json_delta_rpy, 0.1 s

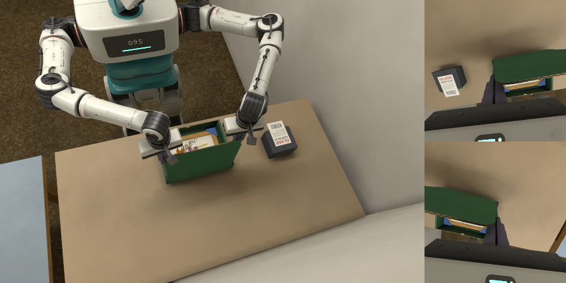R 528 3 1067, 1 0 -100, 11 -99 0, 2. L 527 277 1068, 1 0 -100, -5 -100 0, 2. Base. Camera 855 -7 1959, -36 20 -91, 28 95 10

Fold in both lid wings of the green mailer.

{"right": {"position": {"x": 0.4, "y": -0.1, "z": -0.1}, "rotation": {"roll": 0.0, "pitch": -0.1, "yaw": 0.3}, "grip": 0.00}, "left": {"rotation": {"roll": 0.0, "pitch": 0.0, "yaw": -0.3}, "grip": 0.00}}
